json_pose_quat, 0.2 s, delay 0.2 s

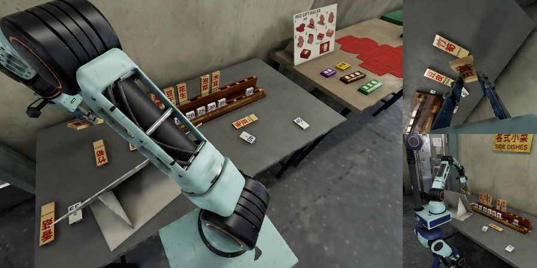R 609 276 954, 25 -9 -96, 71 69 12, 40. Base. Camera -15 99 1460, 53 -29 -80, -48 -88 0
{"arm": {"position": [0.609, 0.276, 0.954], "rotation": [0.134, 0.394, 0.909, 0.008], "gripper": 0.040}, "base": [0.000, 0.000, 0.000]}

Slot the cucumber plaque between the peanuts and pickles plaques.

{"arm": {"position": [0.561, 0.170, 0.988], "rotation": [-0.007, 0.619, 0.780, 0.090], "gripper": 0.030}}
